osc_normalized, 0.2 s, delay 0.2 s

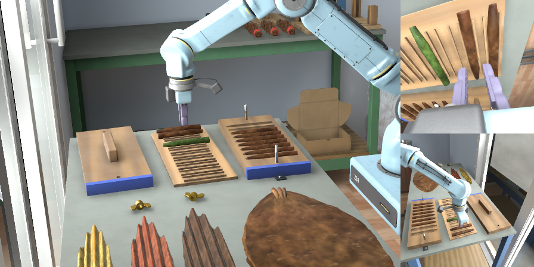R 618 -184 58, 0 0 -100, 5 -100 0, 23. Camera 813 1495 627, -13 -93 -34, -99 16 -5

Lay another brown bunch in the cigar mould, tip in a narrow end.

[-0.001, -0.003, -0.069, 0.000, 0.000, 0.000, 0.36]
